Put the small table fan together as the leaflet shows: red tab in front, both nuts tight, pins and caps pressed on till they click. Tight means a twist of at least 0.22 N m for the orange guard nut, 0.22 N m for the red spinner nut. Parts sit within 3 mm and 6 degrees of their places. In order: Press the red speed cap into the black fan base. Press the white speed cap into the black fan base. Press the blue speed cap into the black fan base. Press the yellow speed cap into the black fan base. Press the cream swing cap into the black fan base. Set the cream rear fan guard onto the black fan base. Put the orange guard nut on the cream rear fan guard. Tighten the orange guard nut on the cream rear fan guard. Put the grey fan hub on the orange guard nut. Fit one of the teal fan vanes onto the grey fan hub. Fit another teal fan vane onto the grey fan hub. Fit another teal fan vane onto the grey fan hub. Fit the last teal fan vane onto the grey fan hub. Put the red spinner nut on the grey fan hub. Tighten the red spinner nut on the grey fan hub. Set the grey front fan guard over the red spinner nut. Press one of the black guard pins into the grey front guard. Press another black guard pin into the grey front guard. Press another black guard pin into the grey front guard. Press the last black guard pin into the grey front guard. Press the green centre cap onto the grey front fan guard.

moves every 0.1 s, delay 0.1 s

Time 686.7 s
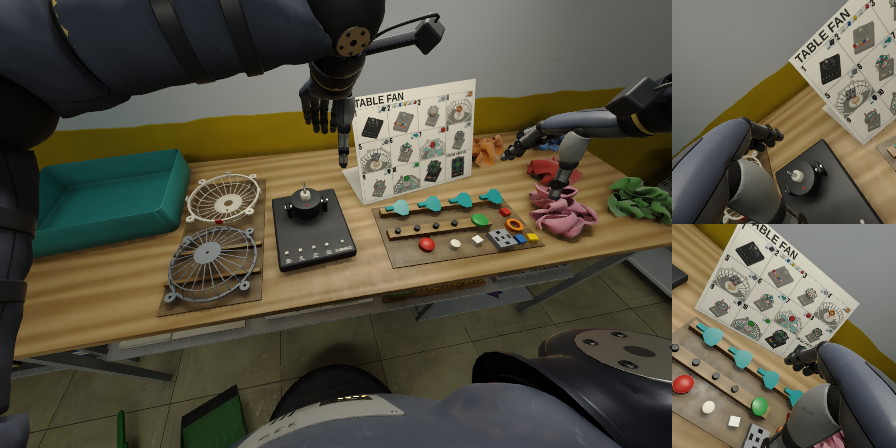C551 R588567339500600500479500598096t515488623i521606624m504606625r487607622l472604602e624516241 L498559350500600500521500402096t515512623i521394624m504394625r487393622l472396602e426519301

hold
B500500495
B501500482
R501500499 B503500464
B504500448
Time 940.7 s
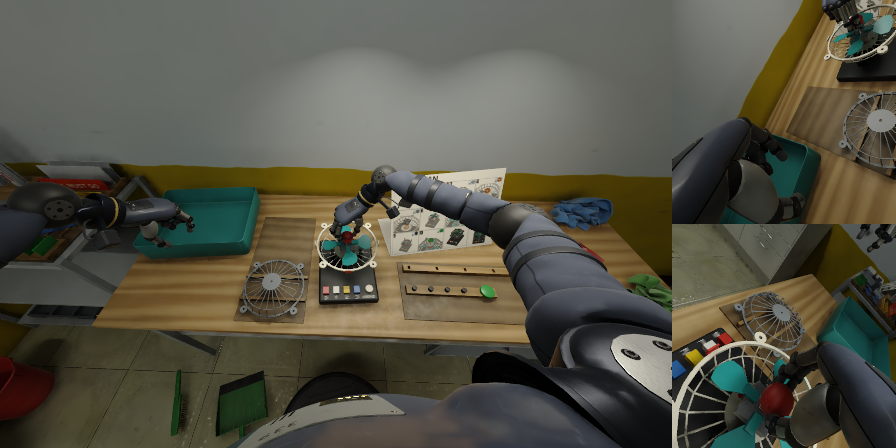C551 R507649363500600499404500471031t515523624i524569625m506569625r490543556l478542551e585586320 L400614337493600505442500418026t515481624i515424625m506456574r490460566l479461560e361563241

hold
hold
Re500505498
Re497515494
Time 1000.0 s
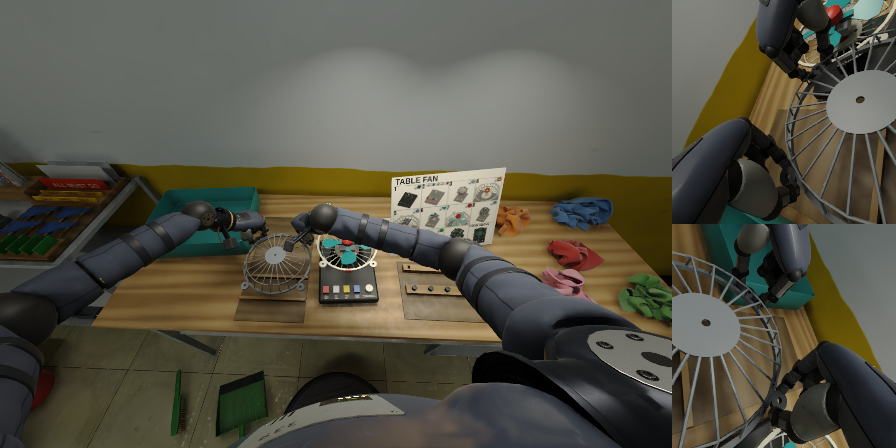C551 R475651363507600506431500572006t514531624i516560625m506545563r490543556l478542551e564605315 L436651363494600506427500431006t515469624i517440625m506455563r490457556l478458551e382585276

R538487529e527483504 L538486528500499501500
R540489526500500500500 L540488525
R543490523500499500500 L542490521500499500500
R545493518 L544493517e531496523
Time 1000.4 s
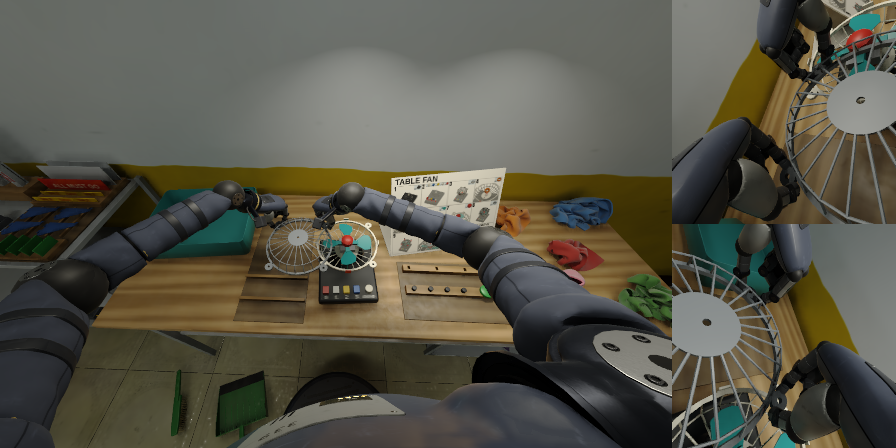C551 R494646375506600506430500571006t514531624i516560625m506545563r490543556l478542551e579597316 L455646375494600505428499430006t515469624i517440625m506455563r490457556l478458551e398584291

R547496514 L546494514501498500500t506473489
R548498511 L547497510
R549499508500499500500 L548499507
R546503507 L545503506
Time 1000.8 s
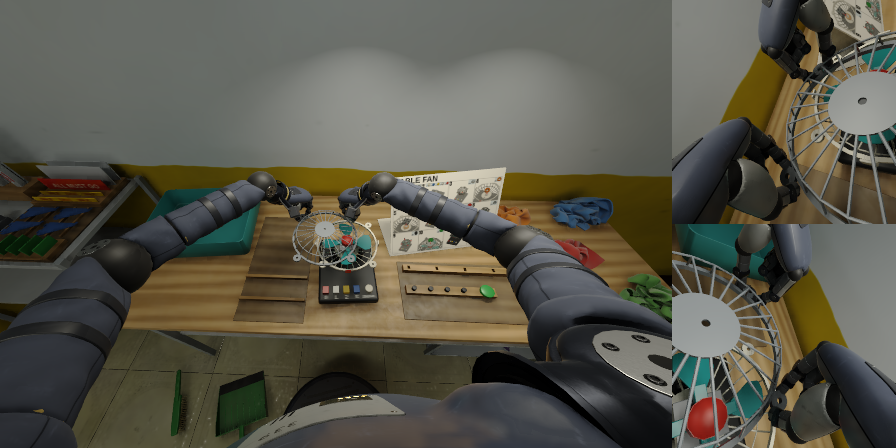C551 R514644381506600506429500570006t514531624i516560625m506545563r490543556l478542551e592593312 L475644380494600506429500429007t516469624i517440625m506455563r490457556l478458551e412583299

R540510506t506528489 L540509505500499500500
R528516504 L528516503
R514521502500500499500 L513521501
R503518500 L502518500
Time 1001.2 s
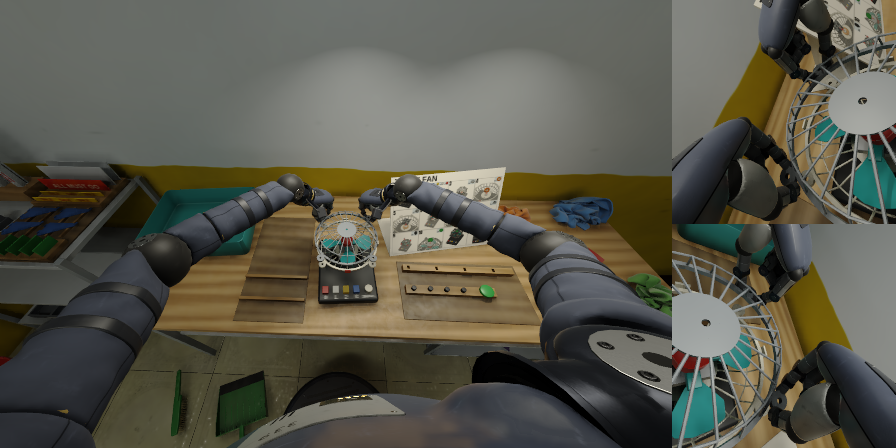C551 R526649383506600506429500570006t515531624i516560625m506545563r490543556l478542551e597592308 L487649382494600505430499429007t516469624i517440625m506455563r490457556l478458551e422585302

R499509499 L498509500
R499502499
hold
hold
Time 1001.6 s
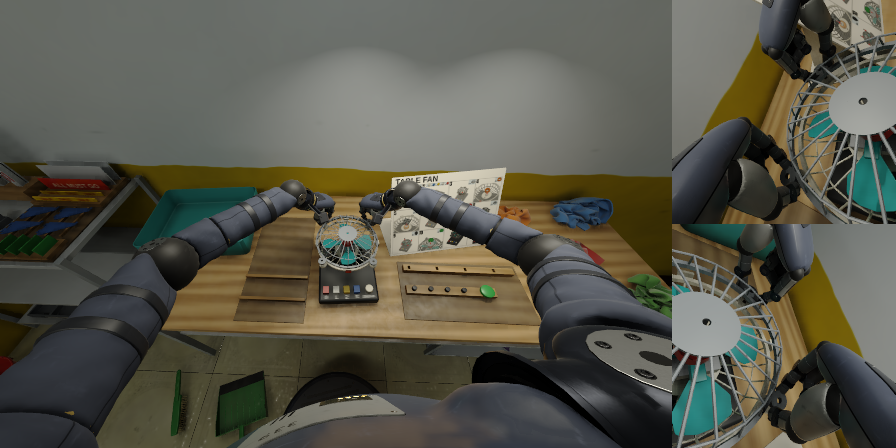C551 R527653383507600507428500570007t515531624i516560625m506545563r490543556l478542551e598593307 L487653382494600506430500429007t516469624i517440625m506455563r490457556l478458551e425588301

R501501501498500500500 L501502500499499500500
R501503503497499499500e497496505 L501504501498499500500
L500504501498499500500
R500502501 L500503501
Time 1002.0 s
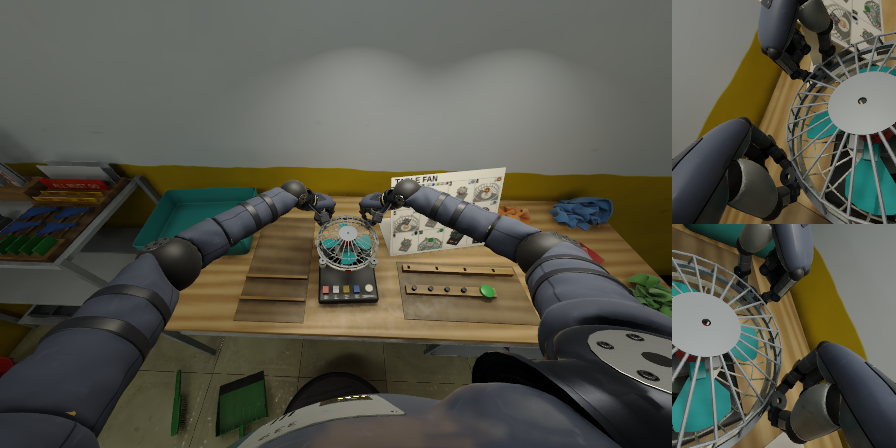C551 R527654383507600504428502569007t515531624i516560625m506545563r490543556l478542551e597593308 L488654382494600504430499428007t515469624i517440625m506455563r490457556l478458551e426588301

R500504500t507528488 L500504500
R501506499 L500505499e501499501
R500505499 L500505499
R500505500 L499504500
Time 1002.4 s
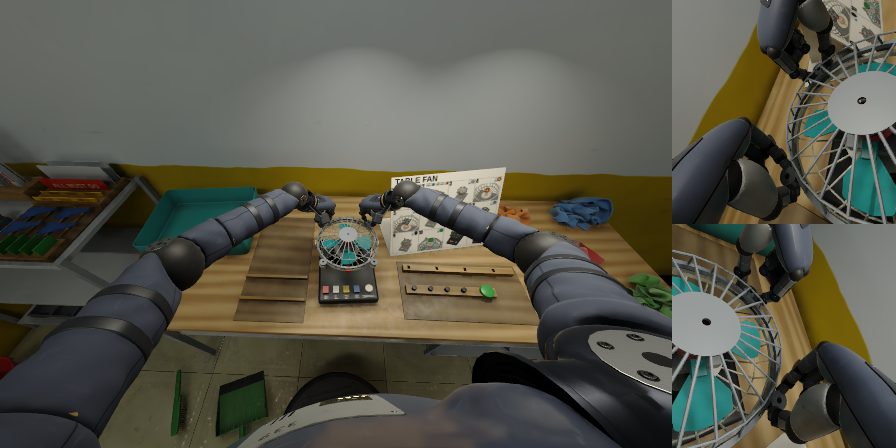C551 R527656383507600504428502569006t515531624i516560625m506545563r490543556l478542551e596593309 L487656382494600504430498428007t515469624i517440625m506455563r490457556l478458551e427588302

R500505500 L500505500
R500504500 L500504500
R500502500 L500502500
Lt507473489
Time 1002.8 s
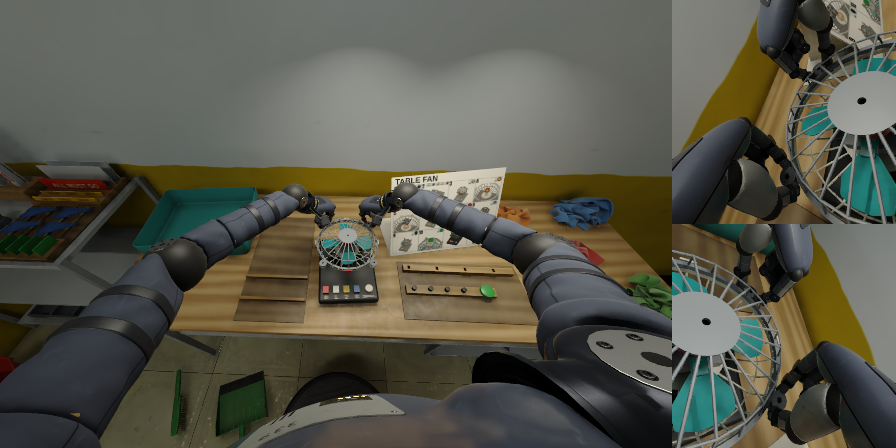C551 R527657383507600504428502569006t515531624i516560625m506545563r490543556l478542551e596594309 L487657382494600503430498428006t515469624i517439625m506455563r490457556l478458551e428589302

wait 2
Rt503514496i501486495 Lt503486496i501514496
Rt501500500i500499500 L500499500t499500500i500501500
Rt500499500i500501500 Lt500501500i500499500
Rt501498500i501503500 Lt500502500i500498500
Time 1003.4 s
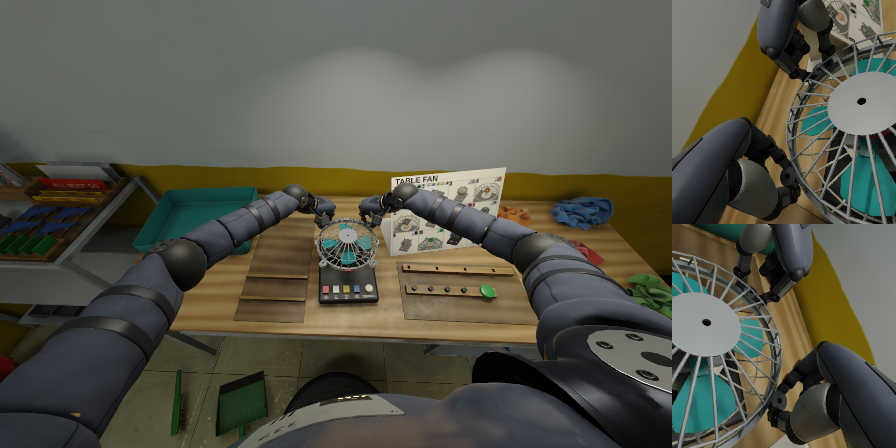C551 R527657383507600504428502569008t515530624i516561626m506545563r490543556l478542551e596594309 L488657382494600504430498428009t515470624i517438626m506455563r490457556l478458551e428589302

Rt500497500i500503500 Lt500503499i500497499
R500499500t501493500i500508500m500500502r500499502l500499501 L500499500t500507500i500492500m500501503r500501502l500501501
R500494500t500490500i499514499m500501504r500496503l501497503 L500494500t500511500i499488499m500501507r500503503l501502505
R500486500i499511499m500499507r500499505l500499504 L500489499t500508501i499490500m500502508r500501505l500501503
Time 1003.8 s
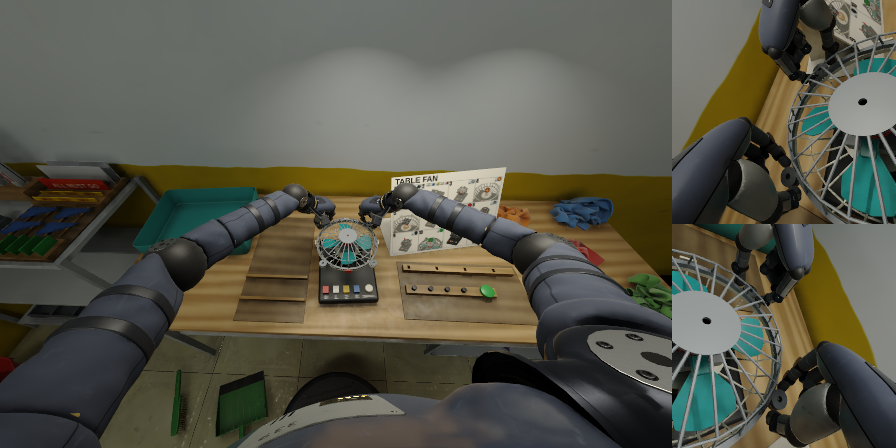C551 R527657383507600504428503569016t515525624i516567626m506545564r490543557l478541551e596594309 L487657382494600503431498428016t515475624i517433625m506456564r490458557l478458551e428588301

R500475500i499506500m500500506r500499504l500499503 L500491499m500501507r500501503l501502506
R500466500m500499505r500500507l500501504 Lm500500505r500499505
R500464500i500499500m500499504r500499505l501499505 Li499500500r500501505
R500469500i500499500m500499503r500500504l501499504 Lr500501505l500500502
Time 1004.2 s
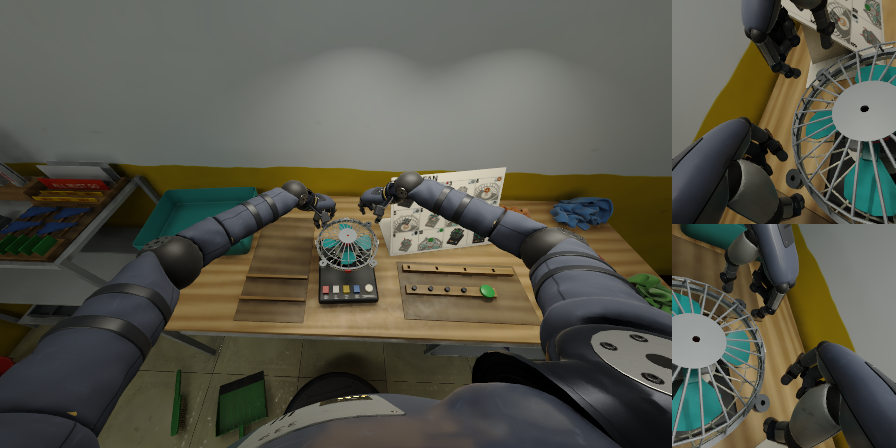C551 R528646383507600504428502569027t515518624i515576625m506544571r490540563l478540556e598590309 L487654382494600504431498428026t515482625i516425625m506457573r490459562l479461558e427587302

R500481500
Rm500500501r500500501 Ll500500501
hold
Lm500500501
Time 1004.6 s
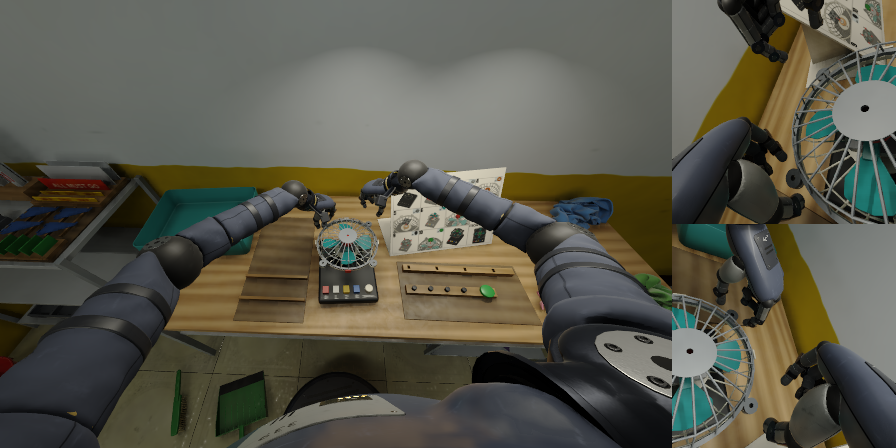C551 R527639383507600504428502569026t515518624i515575625m506543574r490540566l479539559e599587310 L487654382494600503431498428026t515482625i515425625m506457574r490460566l478461559e427587302

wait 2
L500499500
Re500495500 L500496500e501495500
R500501500e499492500 L500491500e501491500
Re498491499 L500488500e500487500
Re498491498 L500486499e500485500
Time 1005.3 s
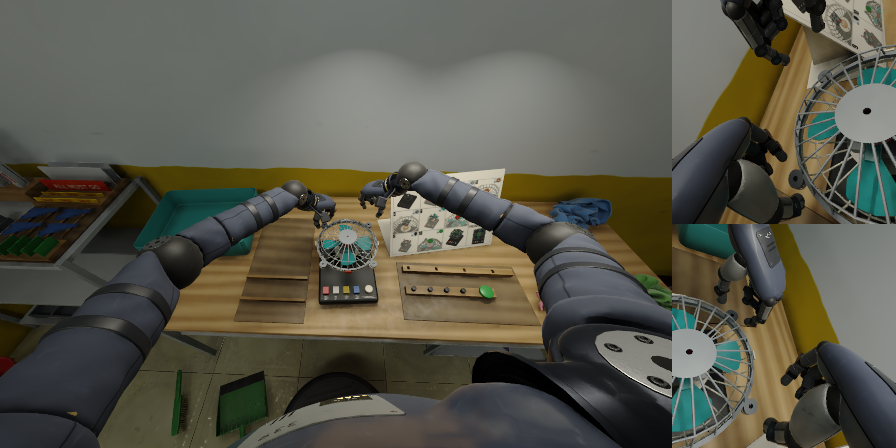C551 R527642383507600504428502569026t515518624i515575625m506543574r490540566l479539559e599587310 L487654382494600503431498428026t515482625i515425625m506457574r490460566l478461559e427587302

Re497489498 L500482500e500482500
Re497488498 L499480500e500481500
Re496488498 L499481500e500481500
Re496489498 L500482500e500482500
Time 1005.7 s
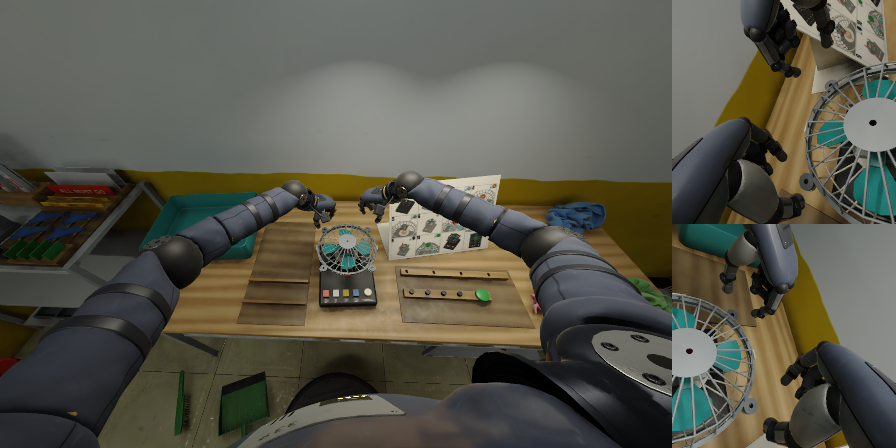C551 R528650383507600504428503569026t515518624i515575625m506543574r490540566l479539559e597590309 L487654382494600504431498428026t515482625i515425625m506457574r490460566l478461559e427586302

R499499500e496490498 L500484500e501483500
Re497491499 L500486500e500486500
R500499500e498493499 L500490500e500490500
Re499496499 L500494499e500494500
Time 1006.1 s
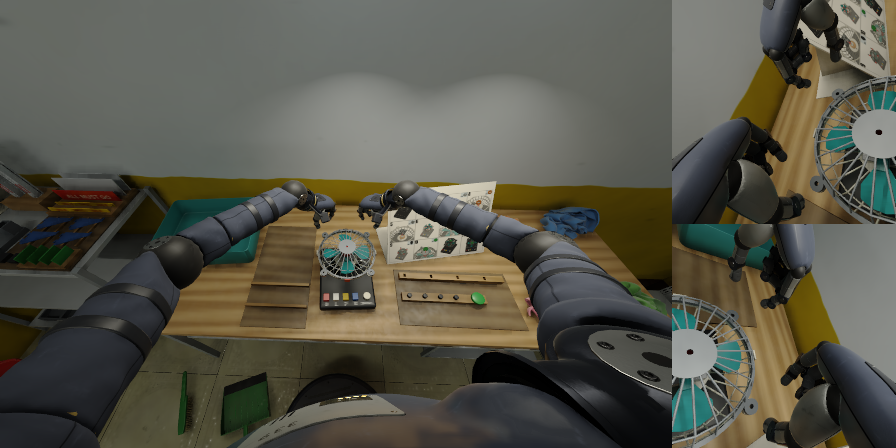C551 R527656383507600504428502569026t515518624i515575625m506543574r490540566l479539559e596593309 L487654382494600503431498428026t515482625i515425625m506457574r490460566l478461559e427587302

hold
L500499500
hold
hold
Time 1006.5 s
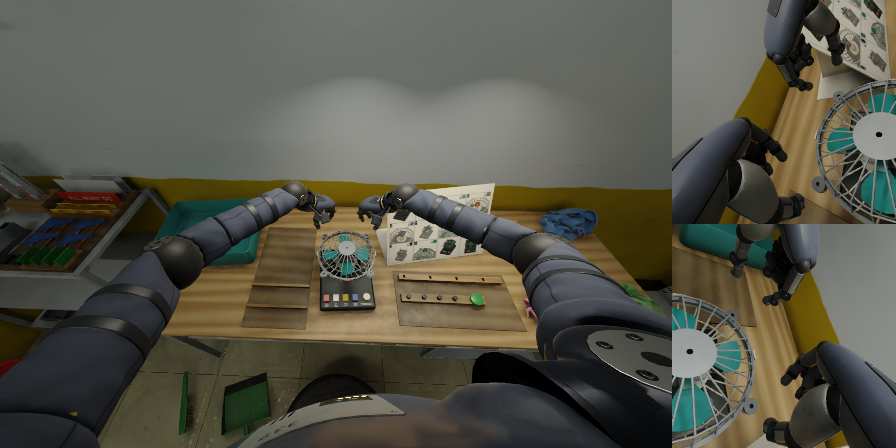C551 R527658383507600504428502569026t515518624i515575625m506543574r490540566l479539559e596594309 L487655382494600503431498428026t515482625i515425625m506457574r490460566l478461559e427587302

hold
R512502488499510501500 L490495489500501500500
R525505475499520502500 L479490478500502499500
R535508463499528503500 L468485469499503499500
R539508458500532503500 L464482463499504499500
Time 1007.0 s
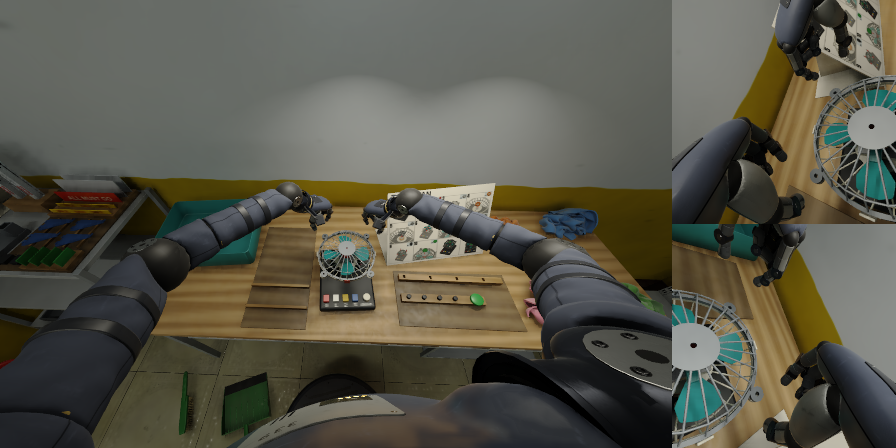C551 R532659378506600502438502579026t515518624i515575625m506543574r490540566l479539559e601594303 L483653378494600504430499429026t515481625i515425625m506457574r490460566l478461559e419587299

R542511456500531503500 L461481460499504499500
R542514457500528503500 L461483460498504498500e448490472
R541518458499523502500 L461484461498504498500e452488470
R541521459499518502500 L461485461498505499500e456488467
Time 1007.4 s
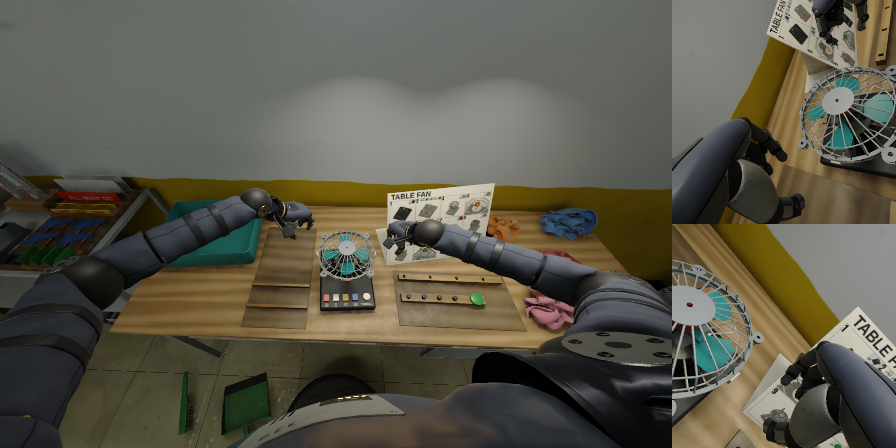C551 R552664358501600500482500598026t515518624i515575625m506543574r490540566l479539559e617593283 L466644360497600503425499434026t515481625i515425625m506457574r490460566l478461559e391583286

R540524459500513501500 L461487460498505499500e459488464
R539525459500509500500 L460489459498504499500
R538527460500507500500 L460490459499504499500
R535528464500506501500 L459492460498505499500
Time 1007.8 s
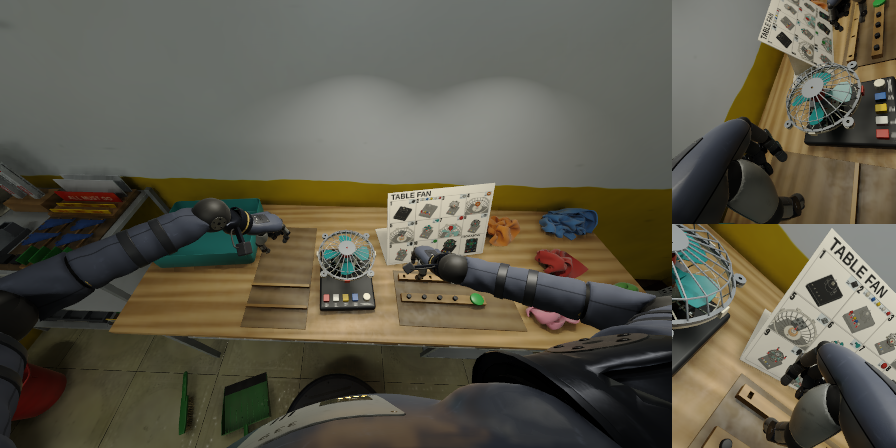C551 R567673343500600500498500600026t515518624i515575625m506543574r490540566l479539559e624587274 L451639345498600502422500438026t515481625i515425625m506457574r490460566l478461559e378579274

R523530475 L459493460498505499500
R511527488 L461494462498504499500
R503517496 L468495468499503499500
R501506499 L476497477499503499500
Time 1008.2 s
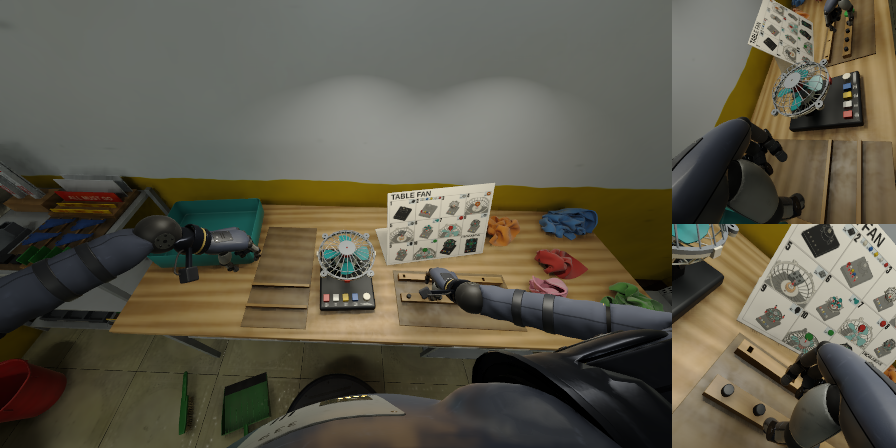C551 R577686332499600500504500600026t515518624i515575625m506543574r490540566l479539559e626587268 L433636327499600501418500443026t515481625i515425625m506457574r490460566l478461559e364573251

L487499488
R500500500500501500500 L496499496
hold
hold
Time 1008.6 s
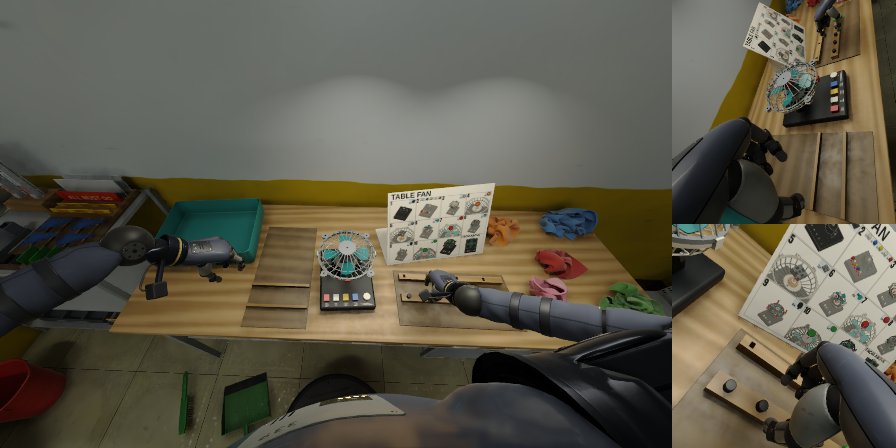C551 R578686332499600500504500600026t515518624i515575625m506543574r490540566l479539559e626587267 L428635322500600501416500445026t515481625i515425625m506457574r490460566l478461559e363571247

R500512501500500499500t500504500i500496500e495508502
R500524501t500505500i500495500
R500527501499499499500i500495500
R500523500t500504500i500496500
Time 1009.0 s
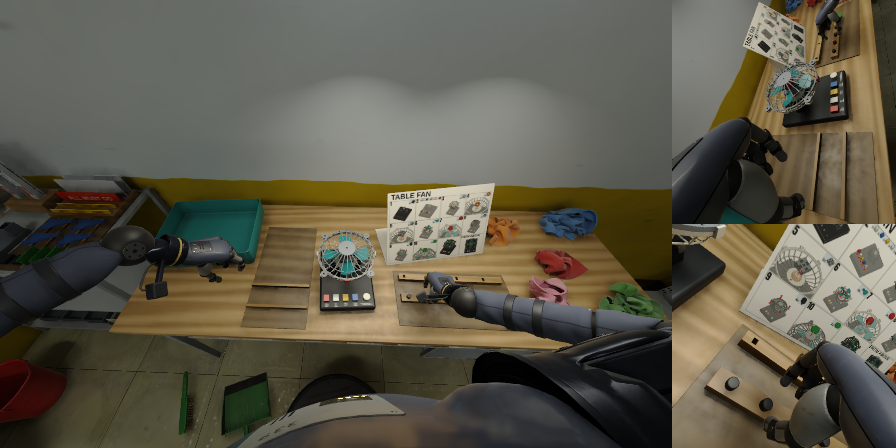C551 R578693332500600500504500600021t515522624i515572625m506543574r490540566l479539559e622593268 L428635322500600500416500445026t515481625i515425625m506457574r490460566l478461559e363571247

R500514500500500500500i500496499
Rt500512498i501487497m500500498r500500498l500500498
Rt500502499i500496499m500500501r499500500l500500501
Rt500510498i501490498m500500498r500500498l500500499
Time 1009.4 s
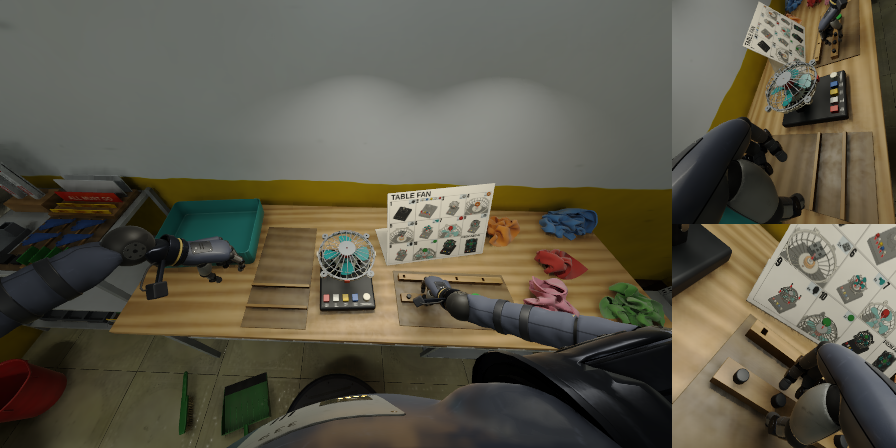C551 R577698332500600499504501600009t515529624i516563624m506543573r490540565l479539558e621596267 L428635322500600500416500445026t515481625i515425625m506457574r490460566l478461559e363571246

Rt499499501i499502502m500500501r500500501l500500501
Rt500505501i500501501
Rt500495501i499504501
Rt501504499i501495499m499500500r500500499 L500500500
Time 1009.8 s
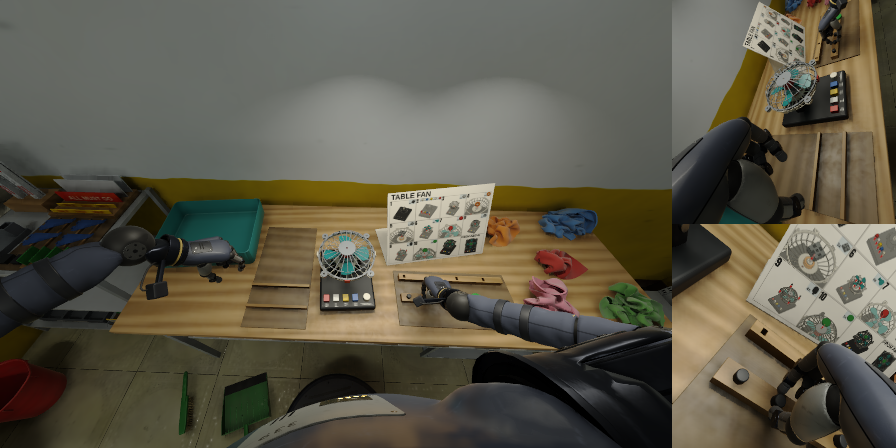C551 R578698332500600500504500600006t515532624i516563625m507543574r490540566l478539559e621596267 L428635322500600500416500445026t515481625i515425625m506457574r490460566l478461559e363571246

Rt501509497i502489497m500500497r500500497l501500497
Rt500504501i500497501m500500501r500500501l501500500
Rt499498501i499502501m500500501r500500501
Rt500503499i500497499m500500501r500500501l500500501
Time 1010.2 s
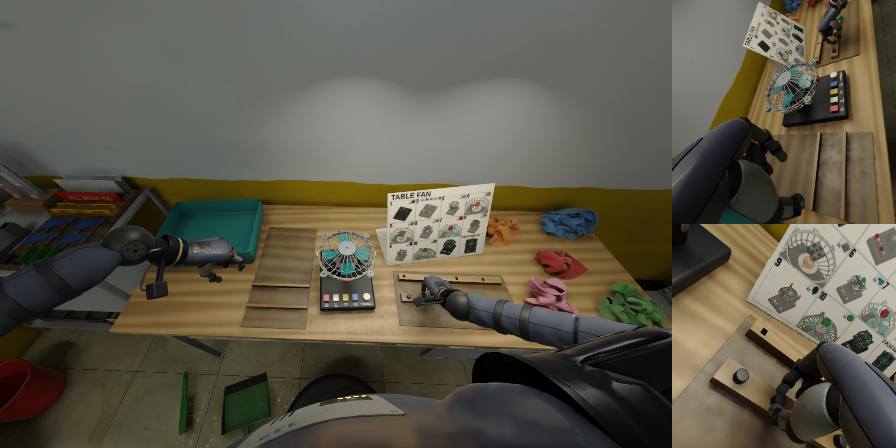C551 R578698332500600500504500600003t516533623i516560625m506543572r490540564l479539558e621596267 L428635322500600500416500445026t515481625i515425625m506457574r490460566l478461559e363571247

Rt501510496i501490496m500500497r500500497l500500498
Rt501512496i502489496
Rt501512496i502489496m500500497r500500497l501500497
Rm500500497r500500497l501501497
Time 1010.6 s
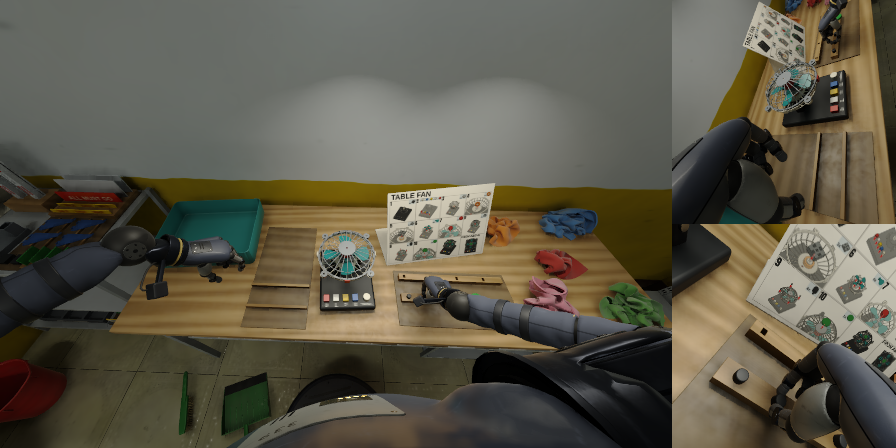C551 R578698332500600500504500600002t515534623i516559624m506543571r490540563l479539557e621596267 L428635322500600500416500445026t515481625i515425625m506457574r490460566l478461559e363571247

Rt501511497m500500497
Rm500500497r500500497l500500498
Rm500500497r500500497l500500498
R500497500
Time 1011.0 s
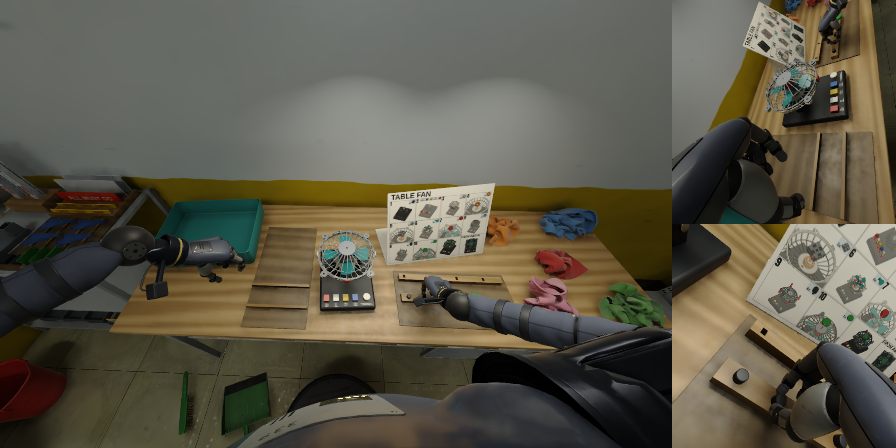C551 R578698332500600500504500600002t515534623i516559624m506544568r490540560l479540554e621596267 L428635322500600500416500445026t515481625i515425625m506457574r490460566l478461559e363571247

R500493500m500500497r500501498l500501498
R501488500
R501485500
R500484500m500501498r499501499l500501499
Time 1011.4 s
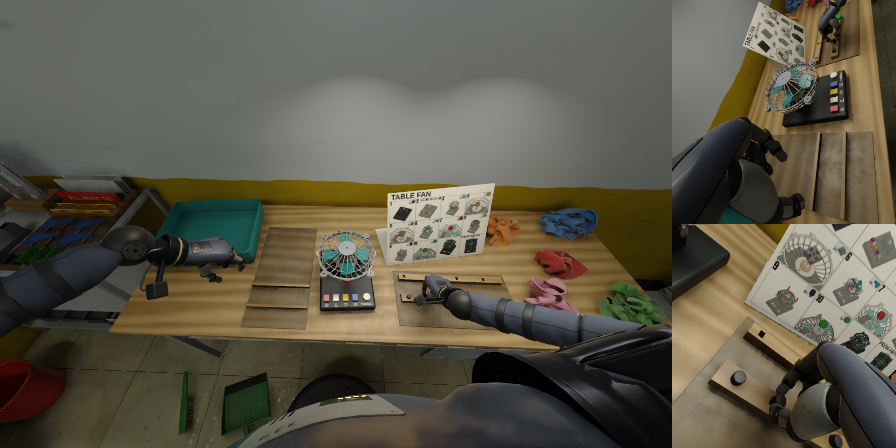C551 R578695332501600500504500600002t515534623i516559624m507544565r490540558l479540552e622594267 L428635322500600500416500445026t515481625i515425625m506457574r490460566l478461559e363571247

R500484500
R500486500
R500488500r500501499
hold
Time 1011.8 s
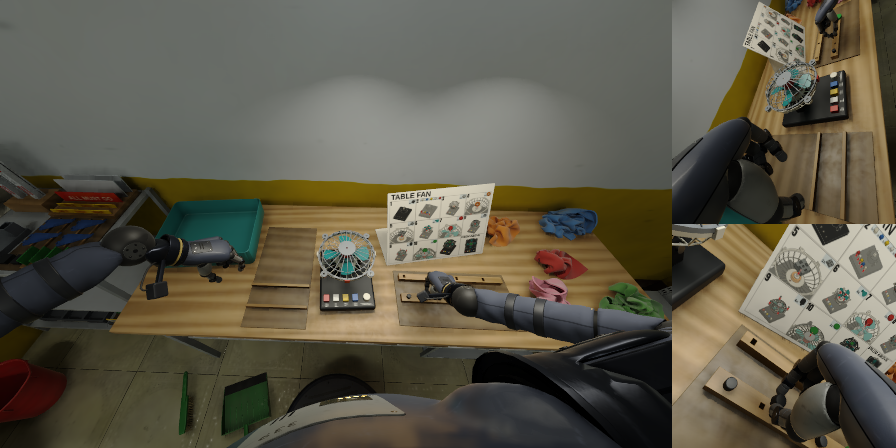C551 R578689332501600500504500600003t515534623i516559624m507545563r490541557l478541551e625589268 L428635322500600500416500445026t515481625i515425625m506457574r490460566l478461559e363571247

R500498500
hold
hold
R494489506500499500500
R488478513500498500500
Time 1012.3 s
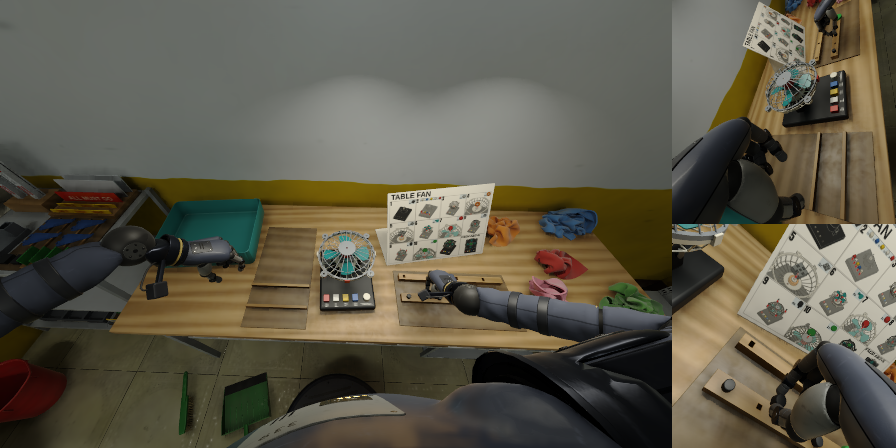C551 R578687332500600499504501600003t515534623i516559624m507545563r490542556l478541551e625587268 L428635322500600500416500445026t515481625i515425625m506457574r490460566l478461559e363571247

R478473522500496500500
R470474530500494500500
R465474535500494500500
R464474536500494500500
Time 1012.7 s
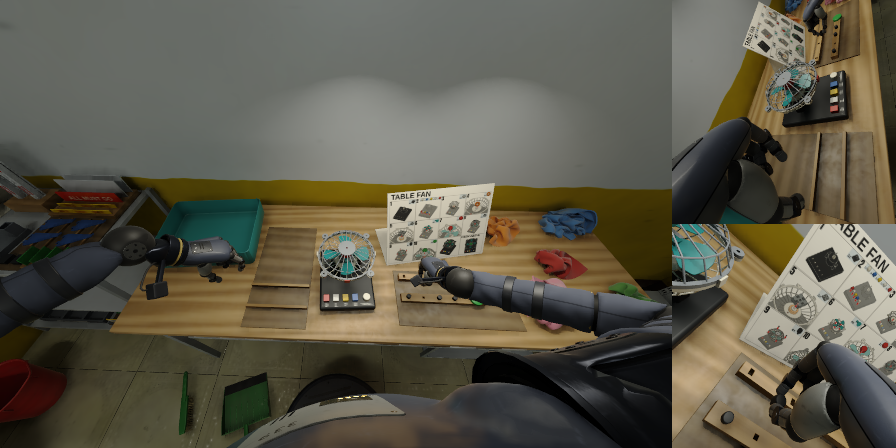C551 R569677341500600500498500600003t515534623i516559624m507545563r490542556l478541551e624588273 L428635322500600500416500445026t515481625i515425625m506457574r490460566l478461559e363571247

R463476537500493501500e483513527
R463478537500493501500
R463481538501493500500
R462484538501493500500
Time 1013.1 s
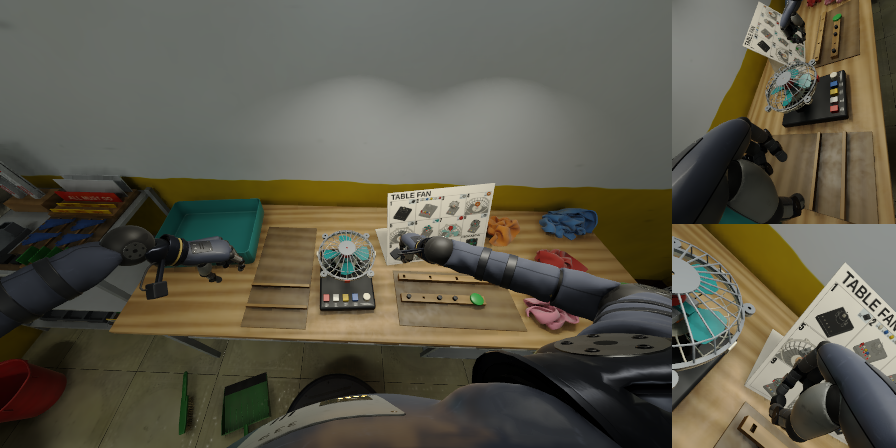C551 R551666358500600500488500599003t515534623i516559624m507545563r490542556l478541551e614595287 L428635322500600500416500445026t515481625i515425625m506457574r490460566l478461559e363571247

R462486538500493500500
R462488539500494500500
R463493538500494500500
R466500534501494501500
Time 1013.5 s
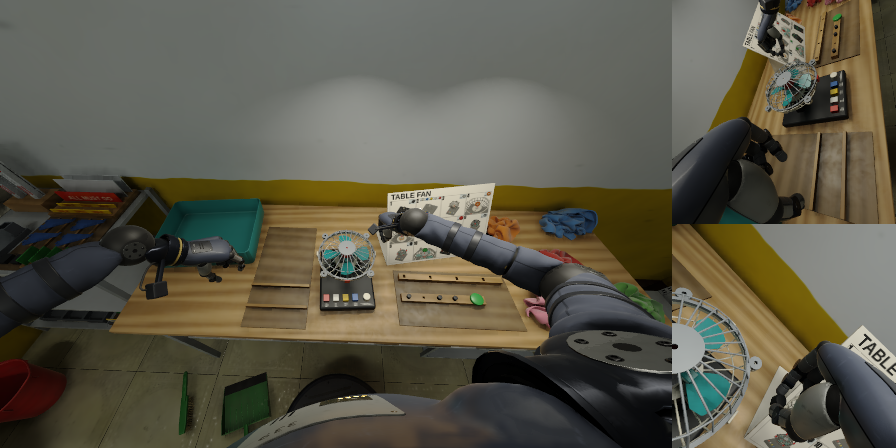C551 R537661373500600499479501598003t515534623i516559624m507545563r490542556l478541551e603600297 L428635322500600500416500445026t515481625i515425625m506457574r490460566l478461559e363571247

R478510521501496501500e476505516
R491518509
R499514502
R501506499501500500500
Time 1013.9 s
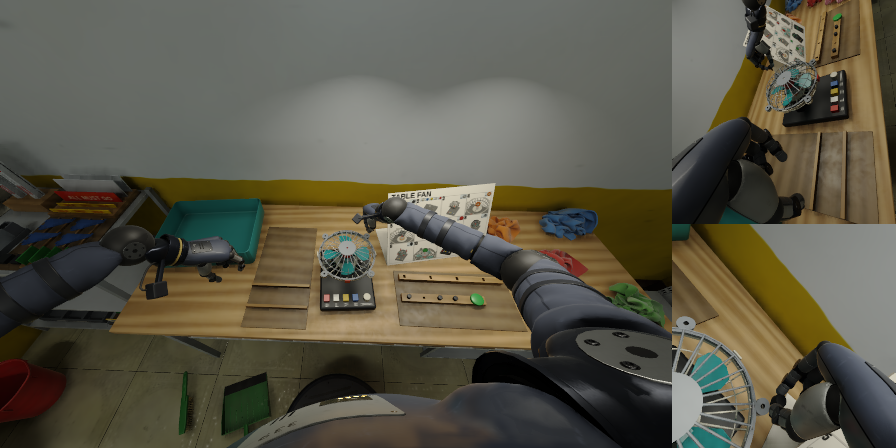C551 R527664383500600499473500596003t515534623i516559624m507545563r490542556l478541551e592602304 L428635322500600500416500445026t515481625i515425625m506457574r490460566l478461559e364571246

hold
hold
R500505500
R499509500
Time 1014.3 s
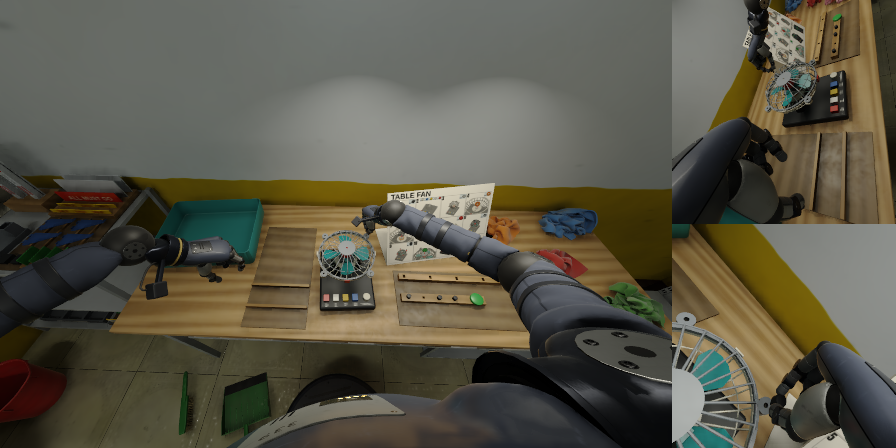C551 R527666383500600500473500596003t515534623i516559624m507545563r490542556l478541551e592603304 L428635322500600500416500445026t515481625i515425625m506457574r490460566l478461559e363571247

R499509499
R500506499
R500505499t502511497r500501499
R500504500
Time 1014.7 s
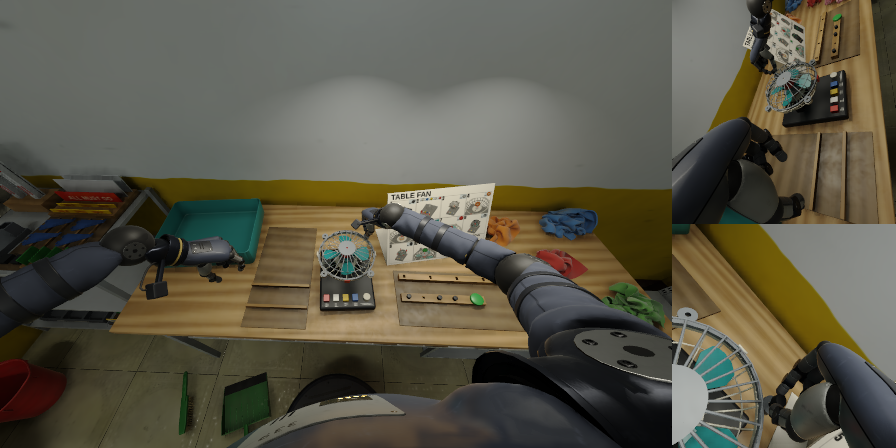C551 R527669383500600500473500596003t515534623i516559624m507545563r490542556l478541551e590605304 L428635322500600500416500445026t515481625i515425625m506457574r490460566l478461559e363571247

R500503500
hold
hold
hold
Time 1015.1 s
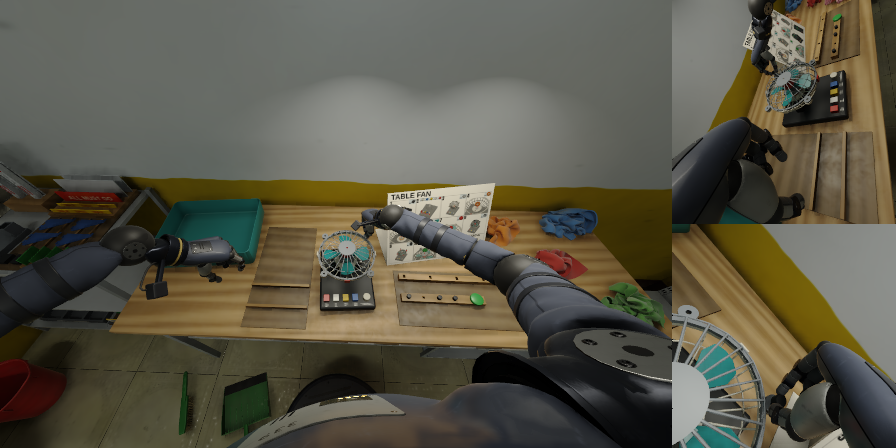C551 R527670383500600500473500596003t516534624i516559624m507545563r490543556l478541551e590605304 L428635322500600500416500445026t515481625i515425625m506457574r490460566l478461559e363571247

R500502500t502516495i502486495
R500503500t502517494i502485494
R500504500t502517494i502484494
R501506500
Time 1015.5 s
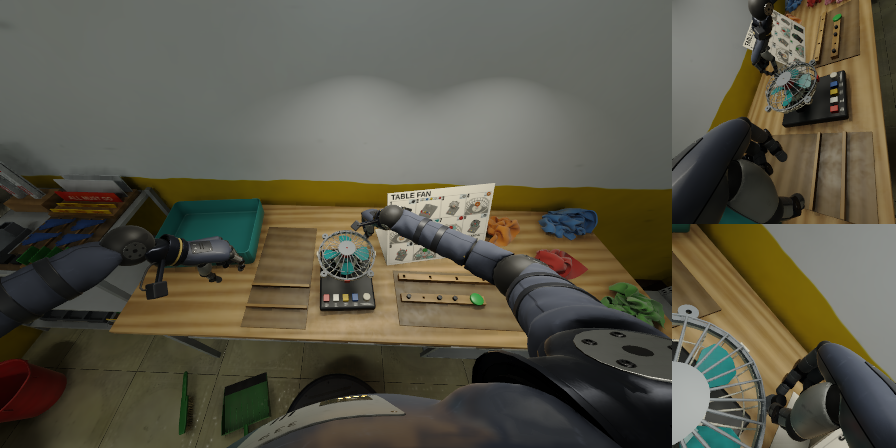C551 R527670383499600500473500596002t516535624i516559624m507545563r490543556l478541551e590605304 L428635322500600500416500445026t515481625i515425625m506457574r490460566l478461559e363571247

R501508500
R501509500
R501510500499500499500
R501512500
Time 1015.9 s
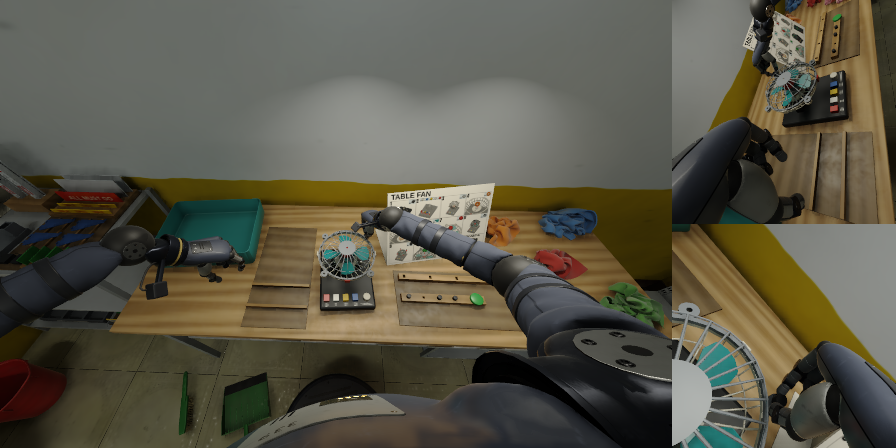C551 R527672383499600501473499596002t516535623i516559624m507545563r490543556l478541551e590606304 L428635322500600500416500445026t515481625i515425625m506457574r490460566l478461559e363571247

R501512500
R501513500
R501515500
hold
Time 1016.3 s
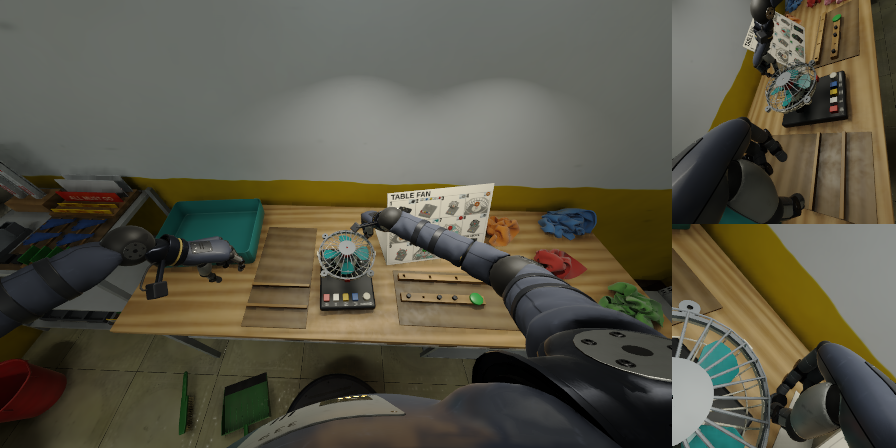C551 R527673384500600500473500596002t516535623i516559624m507545563r490543556l478541551e589606305 L428635322500600501416500445026t515481625i515425625m506457574r490460566l478461559e363571248

hold
R502507500t501513496i502487496
R502501499t501504499i501496499
R501499500t500499500i500501500
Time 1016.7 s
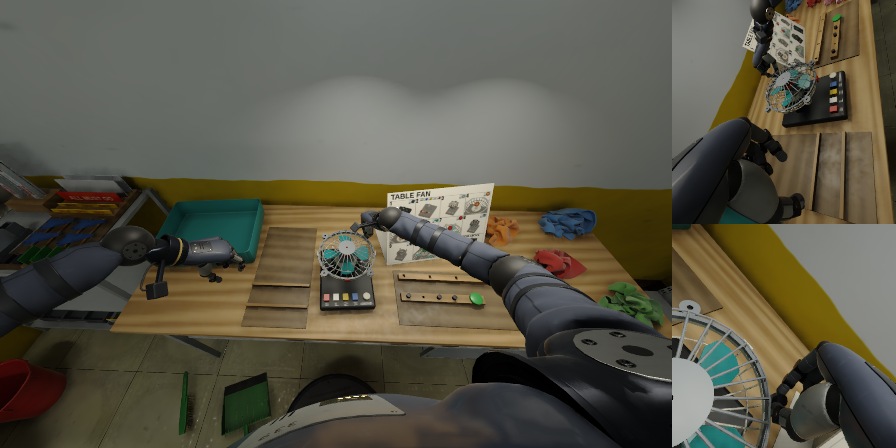C551 R527673384500600500473500596002t516535623i516559625m507545563r490543556l478541551e589606305 L428635322500600500416500445026t515481625i515425625m506457574r490460566l478461559e363571248

R501498500t500498500i500502500
R501495499t500497500i500503500
R501489499t500496500i500504500
R503477497t499492500i499509500m500501503r500499504l500500503
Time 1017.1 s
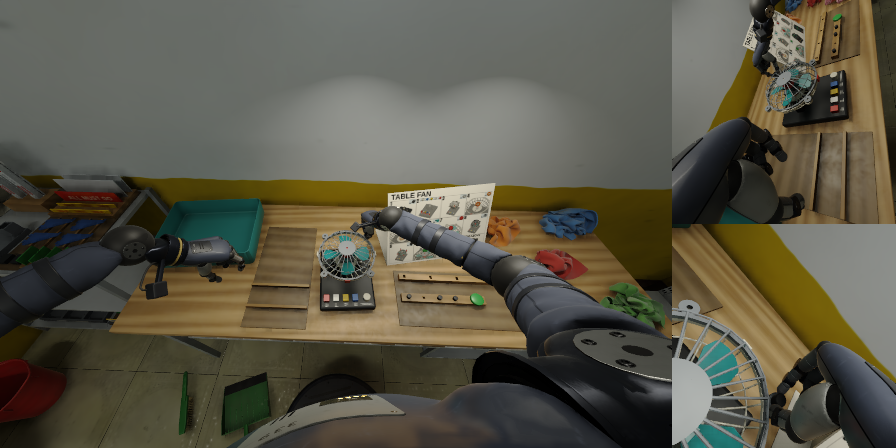C551 R527671382500600500473501596007t516532623i516563625m507545563r490543556l478541551e590605304 L428635322500600500416500445026t515481625i515425625m506457574r490460566l478461559e363571247

R507470492t499492500m500499505r500499503l500499503
R518475476500501500500t500494501m500500506r500498507l501498506e531485487
R530486459m500500506r500499504l500499504e542484475
R537496450500501500500t500498501m500500506l500500503e546482466
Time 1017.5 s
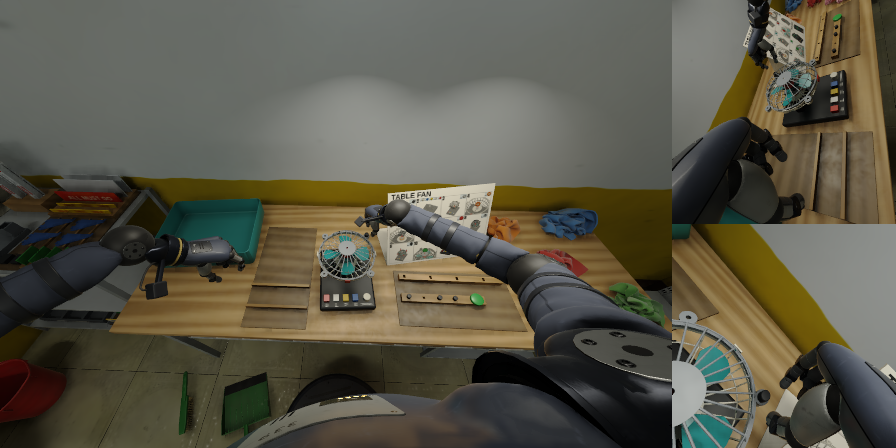C551 R531662378500600500474500596018t515524624i515571625m507544567r490541560l478540554e598601301 L428635322500600500416500445026t515481625i515425625m506457574r490460566l478461559e363571246

R538503448500502501500m500499504r500500502l500500502e543480464
R537511449m500499503r500500502
R535519450499501500500
R533526453499501500500r500500502l500500501
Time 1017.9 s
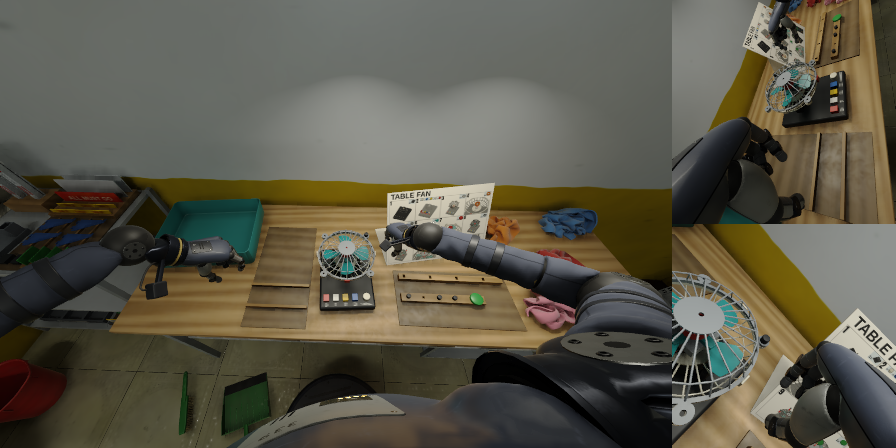C551 R548663354500600501476499597020t515522625i515571625m507543573r490541564l478540558e618591283 L428635322500600500416500445026t515481625i515425625m506457574r490460566l478461559e363571247

R532531455499502500500
R529535460
R524536467l501499501
R515534480
